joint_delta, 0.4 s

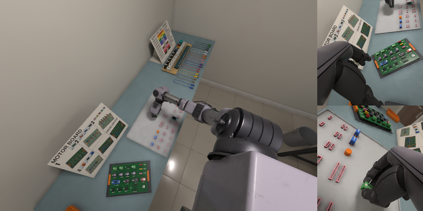R joints 6 33 73 70 -83 -96, 381 -420 71, 0 -1 -100, 16 99 -1, 8, tips 15 34 124, 21 58 126, 5 57 125, -12 41 58, -27 38 54. L joints 4 47 139 74 -100 -6, 346 279 370, -23 8 -97, -55 81 20, 96, tips 15 12 123, 26 -105 124, 5 -106 125, -16 -106 122, -40 -102 103. Torso joints 660. Base. Head -64 60. Camera 189 -60 936, 22 -45 -87, -90 -44 0

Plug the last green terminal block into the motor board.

R496505510507497508492t502520492i499489496m500491496r500501498l500501498 L500500500500499500500t500500500 B500500500
